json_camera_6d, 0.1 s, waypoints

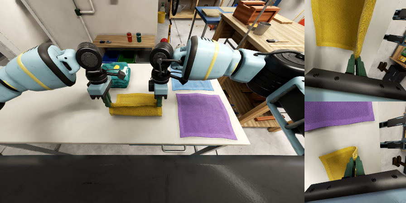R 31 8 465, 0 74 68, 0 68 -74, 5. L -199 9 463, 0 73 68, 0 68 -73, 5. Base. Head 0 55. Camera 1305, 0 -57 -82
{"right": {"position": [0.031, 0.008, 0.465], "rotation": [1.000, -0.001, 0.001, 0.002, 0.677, -0.736], "gripper": 0.005}, "left": {"position": [-0.199, 0.009, 0.463], "rotation": [1.000, -0.002, 0.005, 0.005, 0.681, -0.732], "gripper": 0.005}, "base": [0.000, 0.000, 0.000], "head": [0.000, 0.959]}

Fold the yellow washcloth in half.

{"right": {"position": [0.031, -0.027, 0.529], "rotation": [1.000, -0.005, -0.001, 0.002, 0.541, -0.841], "gripper": 0.007}, "left": {"position": [-0.199, -0.033, 0.519], "rotation": [1.000, -0.005, 0.004, 0.006, 0.539, -0.842], "gripper": 0.007}, "base": [0.000, 0.000, 0.000], "head": [0.000, 0.949]}
